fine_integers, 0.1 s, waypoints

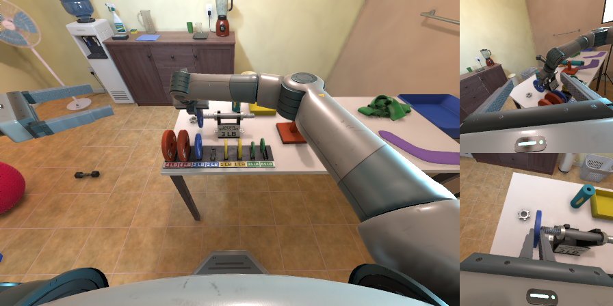R 746 144 132, 59 0 -81, 0 -100 0, 12. L 511 358 349, 72 -67 -16, -69 -72 -6, 128. Base. Camera 133 3 575, 64 -1 -77, -1 -100 0
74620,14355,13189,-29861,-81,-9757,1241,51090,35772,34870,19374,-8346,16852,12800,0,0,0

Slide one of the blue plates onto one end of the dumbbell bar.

74402,12757,13789,-29829,-87,-9914,10,51003,35713,34960,19371,-8362,16868,12800,25,-11,0
